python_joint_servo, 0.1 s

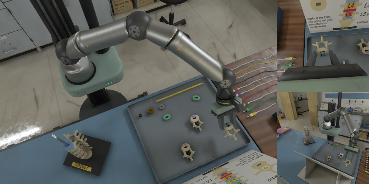R joints -61 56 -21 64 -9 41 56, 587 512 83, 52 1 -85, 2 -100 0, 43. Torso joints 472. Base. Camera 732 114 904, -47 12 -87, 37 92 -7
arm.servo_j([-1.057, 0.985, -0.372, 1.111, -0.160, 0.718, 0.983])
arm.gripper.move(0.043)
torso.move(0.472)
base.move(0.000, 0.000, 0.000)

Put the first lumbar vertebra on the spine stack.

arm.servo_j([-0.989, 0.834, -0.307, 1.299, -0.174, 0.618, 0.810])
arm.gripper.move(0.033)
